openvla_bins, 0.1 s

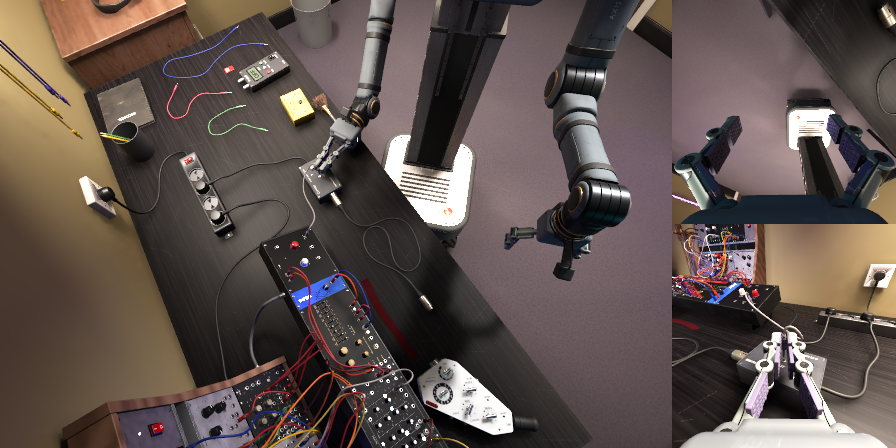R -39 -161 991, -56 79 -27, -83 -49 27, 6. L 427 57 778, 7 39 92, -97 -20 16, 106. Camera 920, -7 -39 -92

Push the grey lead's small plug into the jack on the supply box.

128 128 128 128 128 128 1 128 128 128 128 128 128 255
